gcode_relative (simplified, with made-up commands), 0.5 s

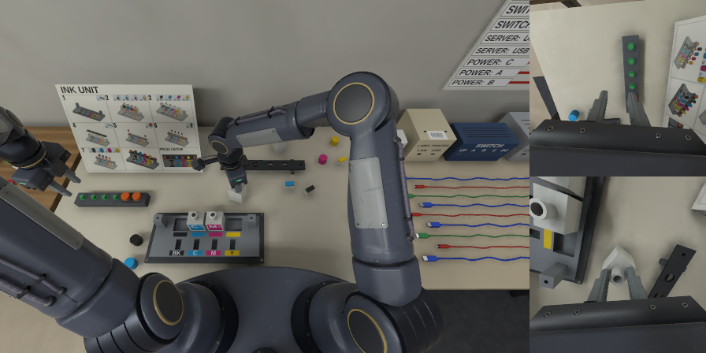R 436 91 884, 0 -1 -100, 92 39 -1, 28. L 378 527 974, 0 0 -100, 99 -17 0, 32. Base. Head 0 57. Camera 43 2 1543, 54 0 -84, 0 -100 0

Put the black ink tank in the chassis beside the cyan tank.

T1 G91 G1 X-0.1 Y-0.2 Z12.5 A0.4 B-0.4 C-2.0 S0.2
